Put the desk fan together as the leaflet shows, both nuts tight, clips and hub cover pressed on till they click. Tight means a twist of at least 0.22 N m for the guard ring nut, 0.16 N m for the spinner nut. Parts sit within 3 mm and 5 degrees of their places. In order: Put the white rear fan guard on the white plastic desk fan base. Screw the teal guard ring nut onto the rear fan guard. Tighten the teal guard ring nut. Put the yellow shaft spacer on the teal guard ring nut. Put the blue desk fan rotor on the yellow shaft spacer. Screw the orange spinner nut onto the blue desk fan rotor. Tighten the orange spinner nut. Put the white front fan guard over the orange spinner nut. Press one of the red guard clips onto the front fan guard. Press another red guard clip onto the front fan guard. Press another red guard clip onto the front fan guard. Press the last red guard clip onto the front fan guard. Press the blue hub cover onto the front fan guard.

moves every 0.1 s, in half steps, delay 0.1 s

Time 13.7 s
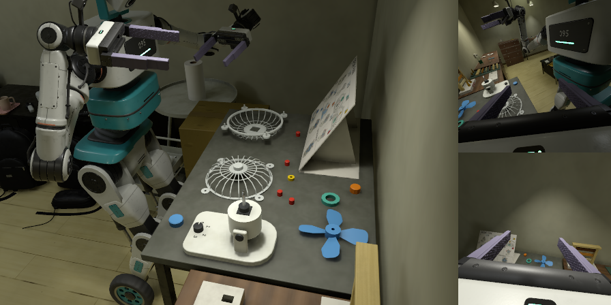C533 R467568464599515495493514401128e385627444 L477616578442532425422504563128e471631676

hold
L513502487502490498500
L531506465506476495500
L553510448512456495500
L573514442518440494500
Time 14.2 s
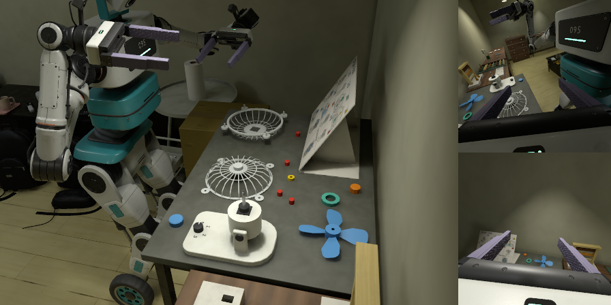C533 R467568464599515495493514401128e385627444 L486618570462539416410503543128e471630677

L580516454521430494500
L579516470522428496500
L575516488520428500500
L571516503520426502500
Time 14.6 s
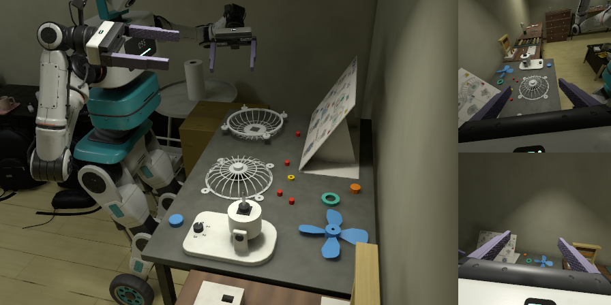C533 R467568464599515495493514401128e385627444 L501621565502552415400502498128e470622682

L564514522520426504500
L560514538519428508500
L556514555517428512500
L549514569515430513500
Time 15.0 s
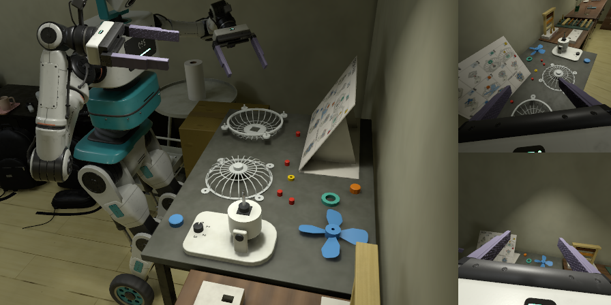C533 R467568464599515495493514401128e385627444 L514625572541565436415501447128e474615681

L540514574513438513500
L527512572511450513500
L516508557507464509500
L508504537505478506500
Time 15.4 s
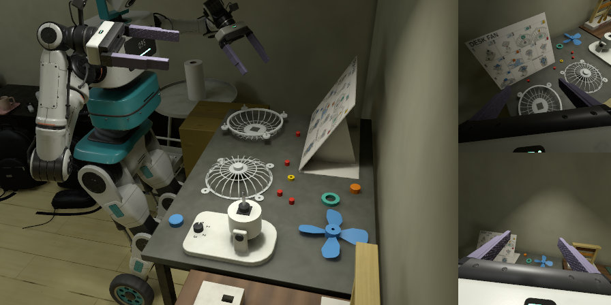C533 R467568464599515495493514401128e385627444 L520627587555573460442500419128e475612680

L504502520502490504500
hold
hold
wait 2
L486496481502492502471
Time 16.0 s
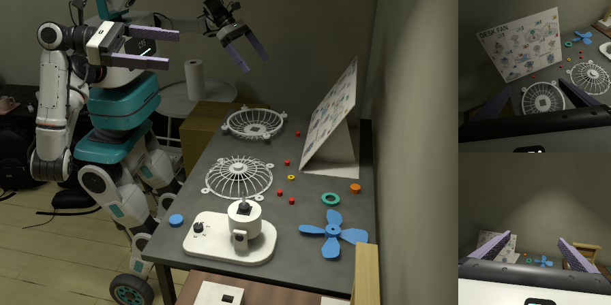C533 R467568464599515495493514401128e385627444 L521627590556574463446500416128e475612680

L474494458502482504460
L459500434502474504460e568486393
L450512423503468506460e566460381
L450532425503468506460e551444386
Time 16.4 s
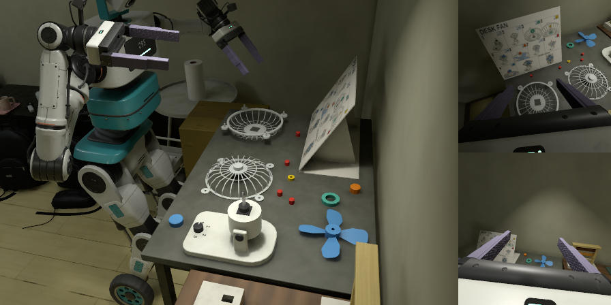C533 R467568464599515495493514401128e385627444 L514627579559576473459500409094e488608660

L455554432503472506460e534450400
L462576445501478506466e520468424
L472590461500482504500e510476443
L481596474500488504500e506482461
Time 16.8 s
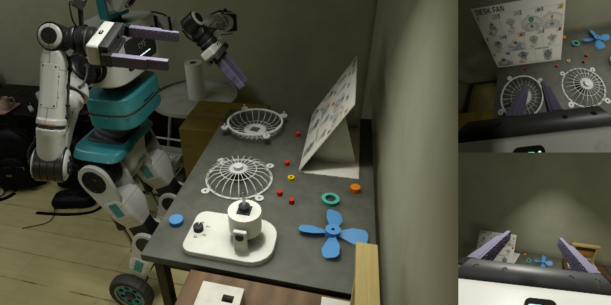C533 R467568464599515495493514401128e385627443 L504643565560579488479501402031e493599641

L486596483498492502500e501512472
L493586491498496502500e498536484
L495568494e497536492
L496546498
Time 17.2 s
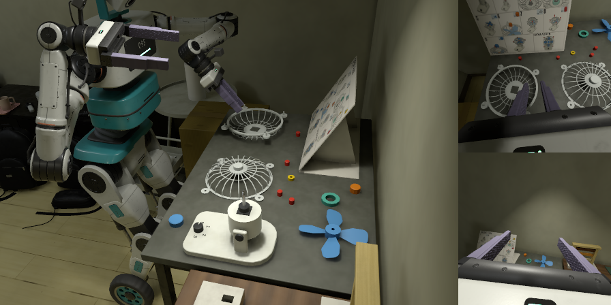C533 R467568464599515495493514401128e385627444 L503660562560579490483500401031e494604637

L498528500
hold
L500504500
hold
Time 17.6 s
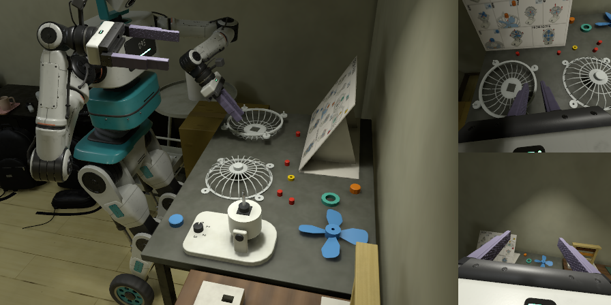C533 R467568464599515495493514401128e385627444 L502665562560580490483500401031e493606637

hold
hold
L512520499
L524542496
L529554493
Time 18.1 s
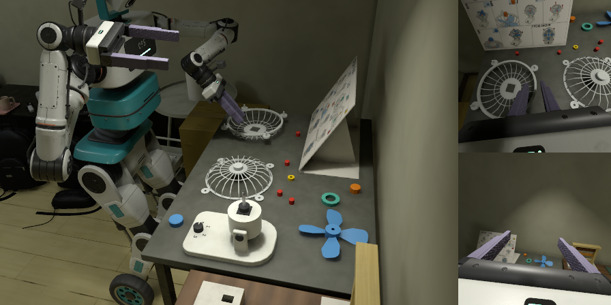C533 R467568464599515495493514401128e385627444 L506671561560580490483500401031e493608638

L531552493
L528548495
L524542498
L518532496
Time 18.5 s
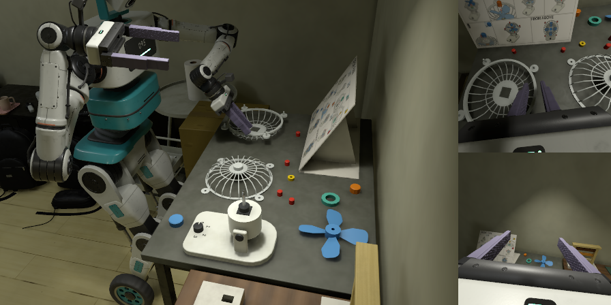C533 R467568464599515495493514401128e385627444 L511680560559580490483500401031e492613638

L512522497
L504512500
hold
hold
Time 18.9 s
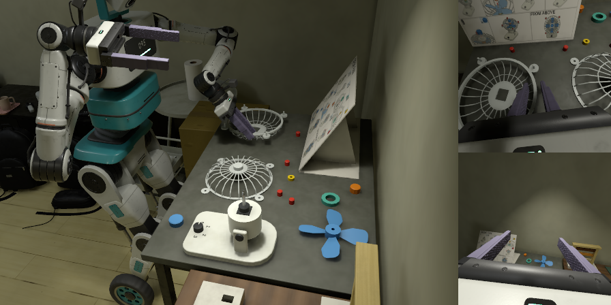C533 R467568464599515495493514401128e385627444 L513683560560580490483500401031e492615638

hold
L502498498500500500468
hold
L502500498500502500500
L500500498e502492498
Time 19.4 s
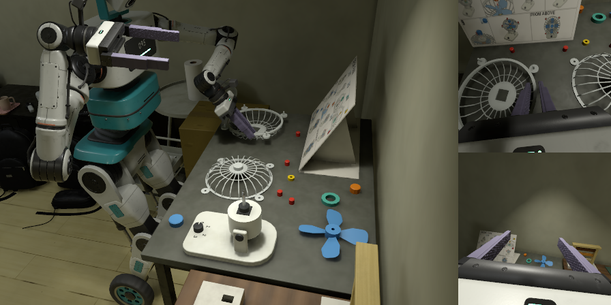C533 R467568464599515495493514401128e385627444 L513683560559580489482500402007e492615638

hold
hold
hold
hold
L500476500500502500500
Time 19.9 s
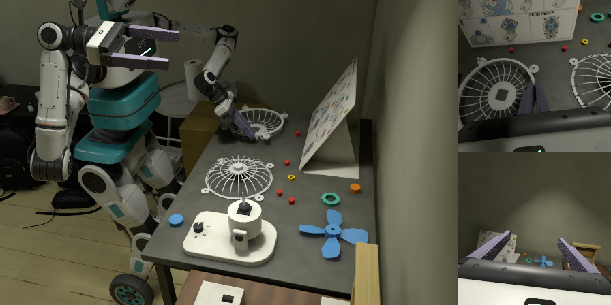C533 R467568464599515495493514401128e385627444 L513683560559580489482500402007e492614638

L500450498500506500500
L501426494502518500500
L501410490502532500500
L503400486500540500500e499432550
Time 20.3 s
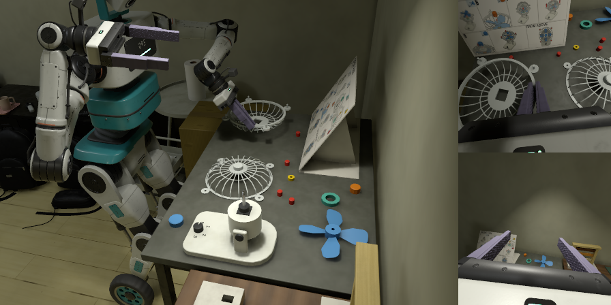C533 R467568464599515495493514401128e385627444 L513668558557580481469500405007e493605643

L501400486500544500500
L500400484500548500500
L500400484500550500500
L501404486502548500500
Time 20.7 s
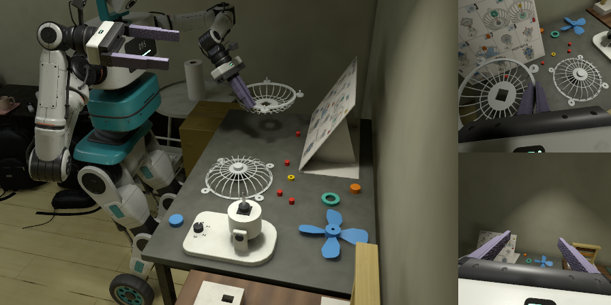C533 R467568464599515495493514401128e385627443 L513646555546580462437499422007e490593655

L501410486502546498500e485458534
L499424488500540498500
L499440492500532498500
L499462494500522500500
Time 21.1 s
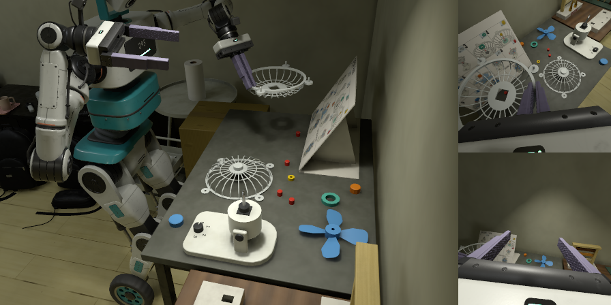C533 R467568464599515495493514401128e385627444 L513630553533580450417499444007e487587661

L500476496500514500500
L500488498
hold
L500500500502500498500
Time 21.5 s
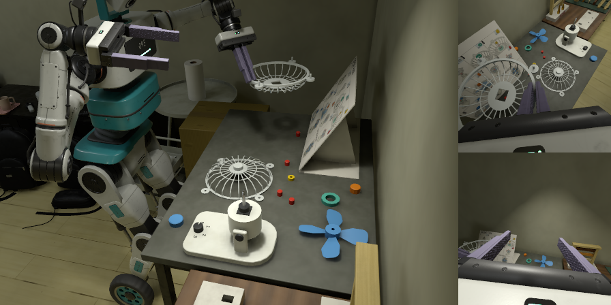C533 R467568464599515495493514401128e385627444 L513626552530580447414499449007e487586661

hold
hold
B500500496
B501500488
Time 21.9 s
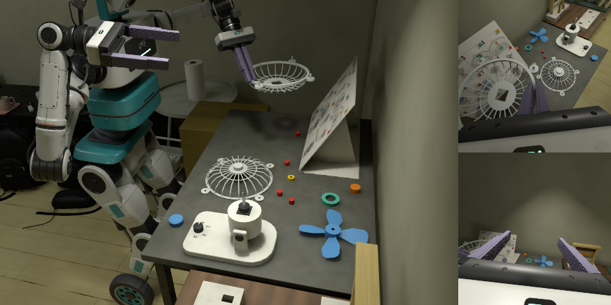C533 R466568464599515494492514401128e385627444 L513626552530580448413500450007e488586660

B501500478
L500500498 B502500470
R498500498 B502500462
B503500454
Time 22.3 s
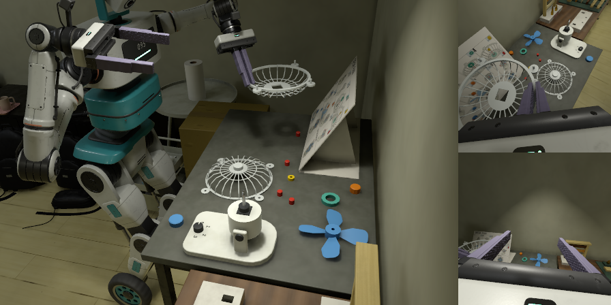C533 R457568457598515486484514402128e374627444 L511626540525580445409500458007e495586651

L500500498 B503500447
B503500441
R498500500 B504500435
L498498500 B504499430
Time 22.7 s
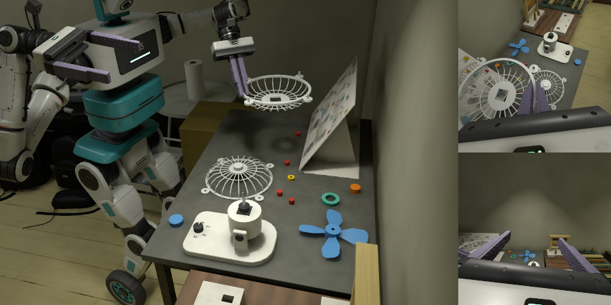C533 R435568447594515469467514407128e352627448 L503627519515580442403500474007e508586630

B504499426
B504500423
R498500500 B505500420
B505500419
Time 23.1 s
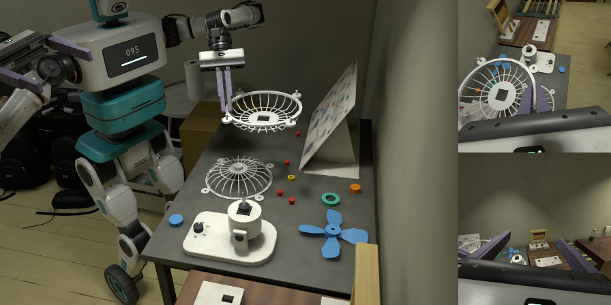C533 R405568438584515448446514417128e325627460 L488626492501580440400500498007e519586600

B505500419
B505500420
B504499421
B504499424
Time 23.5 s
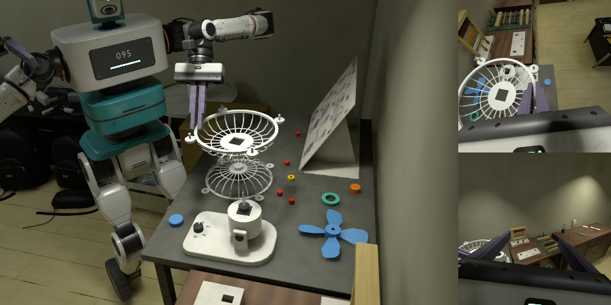C533 R373568437569515429427514433128e300627478 L466627470486580441402500522007e522586566

B504500427
B504500432
B504500437
B504500443
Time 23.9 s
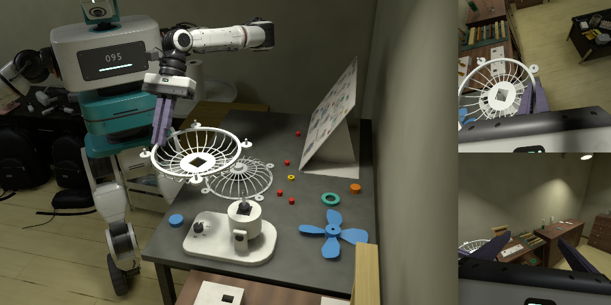C533 R345568443552515416415514450128e283627498 L444626455474580446409500542007e519586537

B503500449
R502500500 B502500457
B502500465
R502500500 L502500500 B502500473
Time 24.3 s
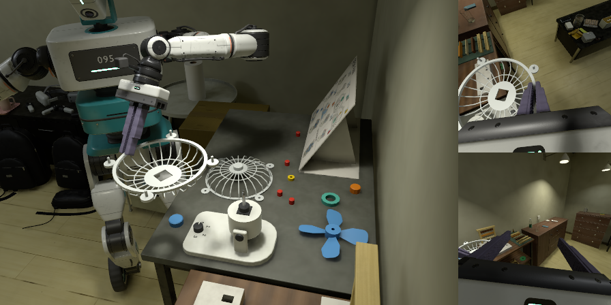C533 R329568450540515410409514462128e274627513 L428626448467580450416500554007e513586520

R502500498 L504500500 B501500482
B500500490
R502498500 L502498502 B501500500
B505500512
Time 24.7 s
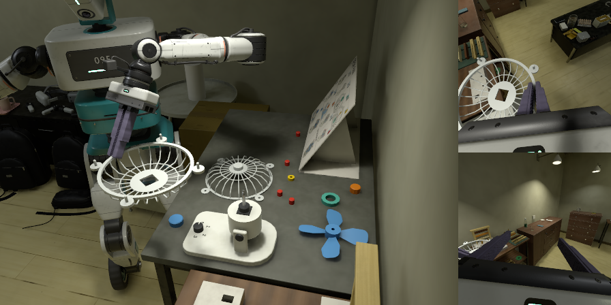C533 R325568451537515408407514465128e272627516 L424626447466580451418500557007e512586516

B511500525
B516500537
R504500498 L504500500 B520501548
B524501557
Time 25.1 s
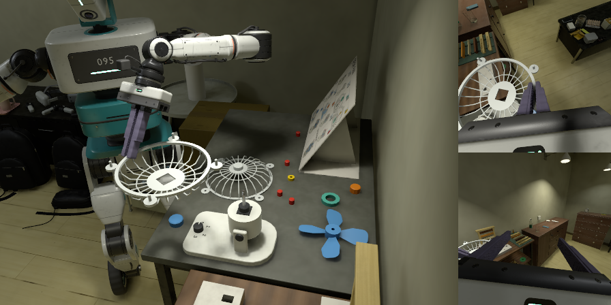C533 R343568436548515414413514453128e279627498 L441626444472580447411500546007e518586522

B528502565
R502502498 B530502571
B531502574
B531502575
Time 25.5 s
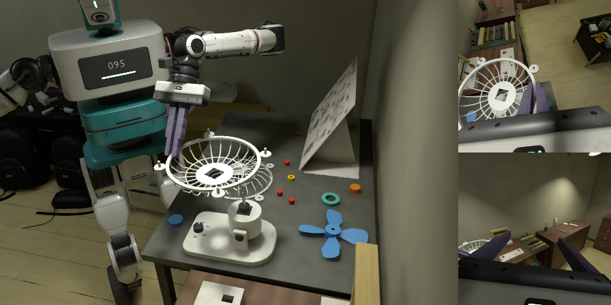C533 R372568417564515425423514438128e301627463 L467626444483580442404500528007e529586537

B531502574
B530502571
B527502565
B524502557
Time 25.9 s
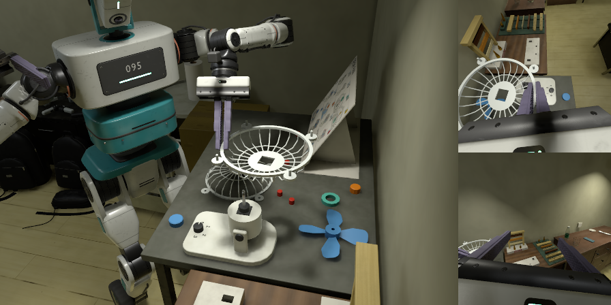C533 R413568403580515442440514421128e329627433 L499627451497580440400500505007e537586555

B520501547
R496498500 B515500536
B510500524
L498498500 B505500512
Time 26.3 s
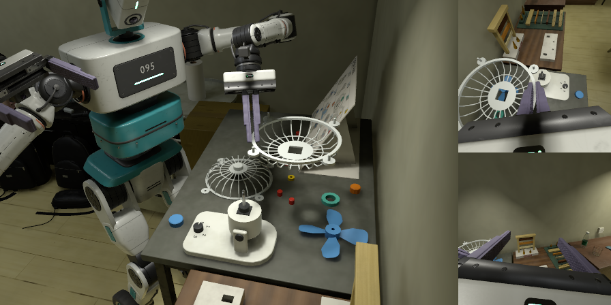C533 R430568399585515450448514416128e347627419 L511627456502580440400499495007e539586565

R496500502 L498500498
R496500500
hold
hold
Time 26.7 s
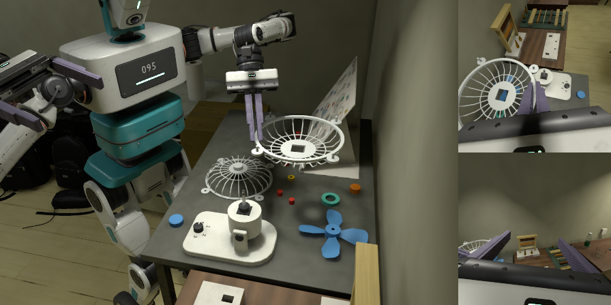C533 R430568399585515450448514416128e348627419 L511627456503580440400500495007e539586565

L498520504
L497538508
L499538508
L501524506
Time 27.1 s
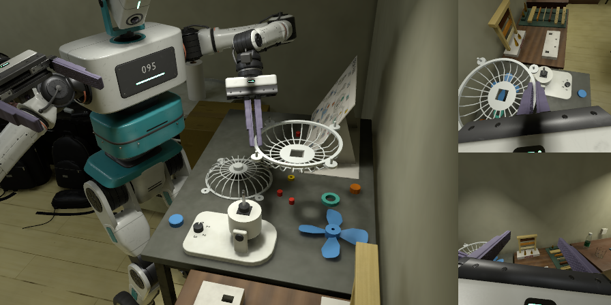C533 R430568399585515450448514416128e348627419 L511633457503580440400500495007e539589566

L500512502
hold
hold
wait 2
L481500488
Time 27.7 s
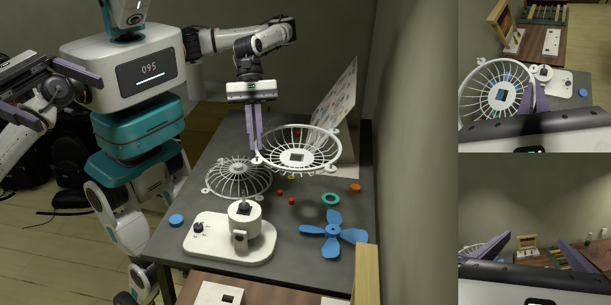C533 R430568399585515450448514416128e348627419 L511634458503580440400500495007e540590566

L459500472
L444502459
L435502452498500498500
L431502451e480488426
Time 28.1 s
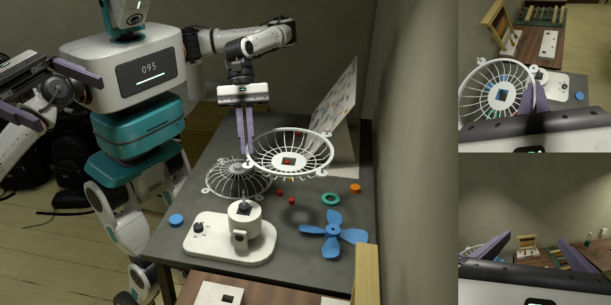C533 R430568399585515450448514416128e348627419 L502635451503580440400500495007e538589553

L429502453e474486424
L429500451e473492426
L431502451e467490427
L433504452
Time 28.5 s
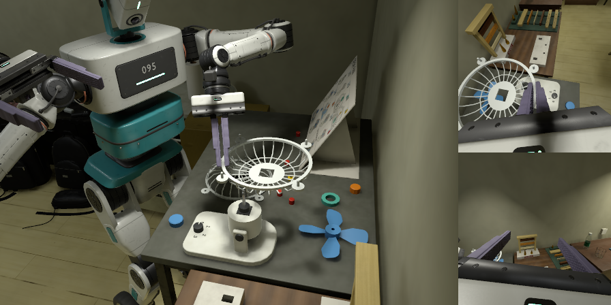C533 R430568399585515450448514416128e348627419 L486635440503580439400500495007e531586536

L437510456498502498500
L459530472
L483552488
L498560498
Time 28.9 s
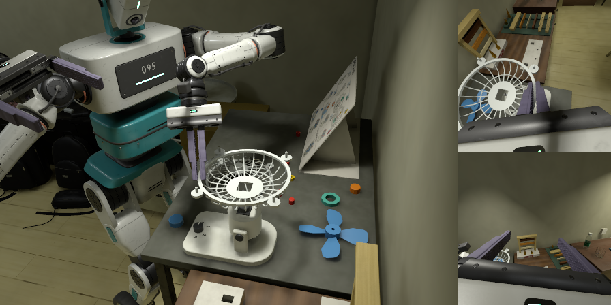C533 R430568399585515450448514416128e348627419 L475640432503579439400501495007e526589527

L500556500
L502540502
L500524500
hold
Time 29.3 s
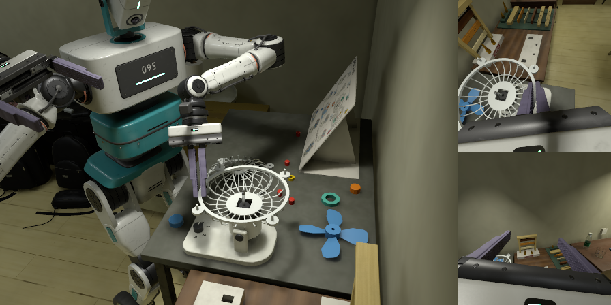C533 R430568399585515450448514416128e348627419 L475651432503579439400500496007e526594527

L500502500
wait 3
L500500500
L502504500500500500500
L500506502502500502500
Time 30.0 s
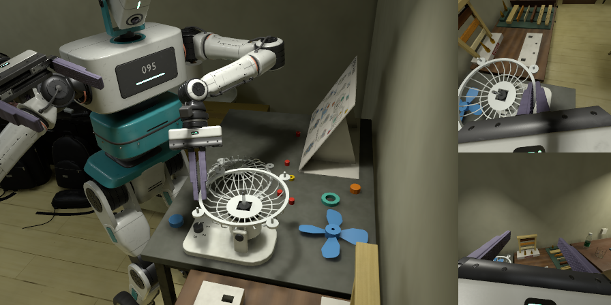C533 R430568399585515450448514416128e348627419 L475652432503579439400500496007e526595527

L500506502
L500506500
L500508500
L500508500
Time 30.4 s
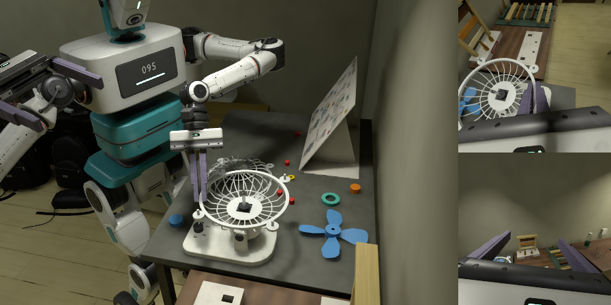C533 R430568399585515450448514416128e348627419 L475654432502580440400499496007e526596527

L500506500
L500504500
hold
hold
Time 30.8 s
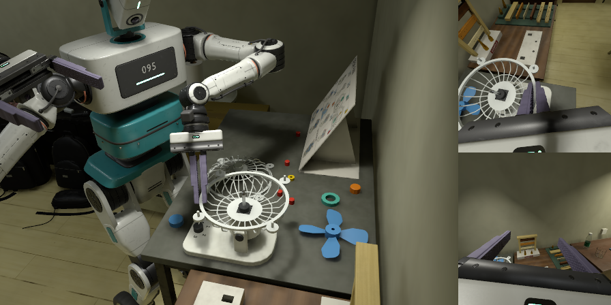C533 R430568400585515450448514416128e348627419 L475655432502580440400500496007e526596526

L500502500500500502525
hold
L502502500
hold
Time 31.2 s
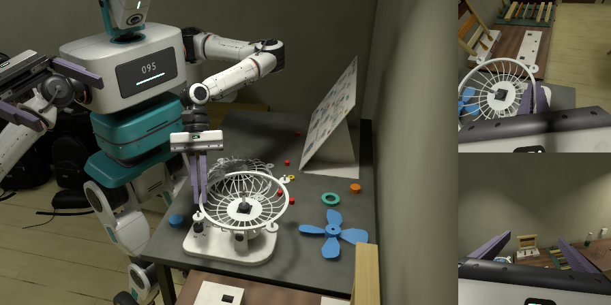C533 R430568400585515450448514416128e348627419 L475655432502580440400499496017e526597527

hold
hold
hold
hold
L498474500
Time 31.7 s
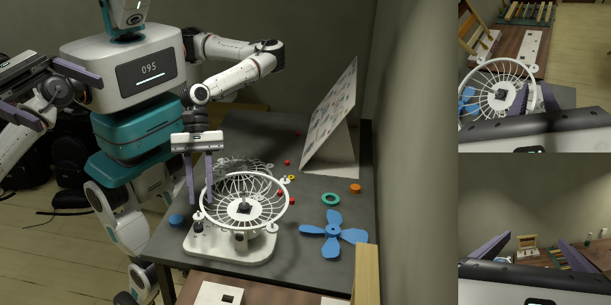C533 R430568399585515450448514416128e348627419 L475655432502580440400499496032e526597527

L500444504e500460504
L507422513502496500500
L517416530506492499508
L536434555510486501500
